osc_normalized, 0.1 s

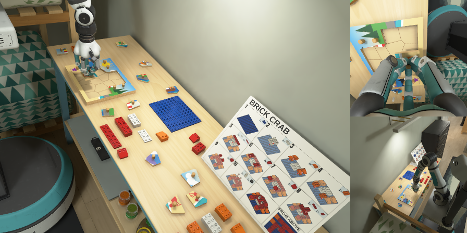R 412 -108 104, 0 0 -100, -48 88 0, 7, tips 0 -12 146, 11 -4 147, 7 9 148, -7 9 147, -11 -4 148. Base. Camera 71 -1067 792, 51 55 -67, 81 -56 16

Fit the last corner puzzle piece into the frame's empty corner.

[-0.006, -0.040, -0.025, 0.000, 0.000, 0.000, 1.00, 0.000, 0.000, 0.000, 0.000, 0.000, 0.000, 0.000, 0.000, 0.000, 0.000, 0.000, 0.000, 0.000, 0.000, 0.000, 0.000, 0.000, 0.000]
